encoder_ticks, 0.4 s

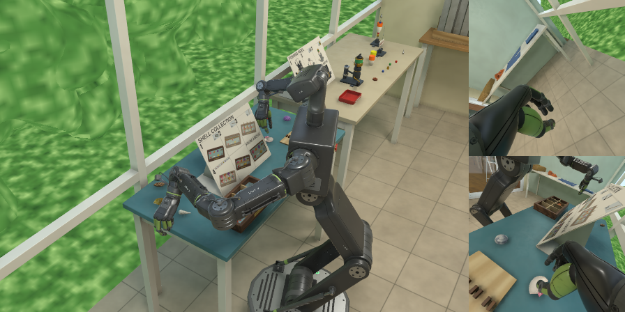R joints 71 86 -93 69 131 -93 -97, 280 -520 84, -32 6 -94, 17 98 1, 20, tips 15 22 124, 15 72 126, 6 44 74, -10 40 66, -21 39 60. L joints 72 45 -80 89 42 -109 106, 525 351 106, -11 10 -99, -34 -94 -6, 13, tips 15 -33 125, 24 -61 126, 6 -61 126, -10 -41 66, -22 -39 59. Torso joints 442. Base. Camera -58 1585 1398, 20 -79 -57, -97 -24 0
2860,3023,990,2836,3540,989,946,20,15,22,124,15,72,126,6,44,74,-10,40,66,-21,39,60,2871,2555,1142,3064,2524,807,3252,13,15,-33,125,24,-61,126,6,-61,126,-10,-41,66,-22,-39,59,442,0,0,2048

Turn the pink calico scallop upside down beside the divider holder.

2796,2965,972,2666,3660,991,1049,21,15,22,124,15,72,126,6,44,74,-10,40,66,-21,39,60,2871,2555,1142,3064,2524,807,3252,13,15,-32,125,24,-61,126,6,-62,126,-10,-41,66,-21,-39,59,442,0,0,2048
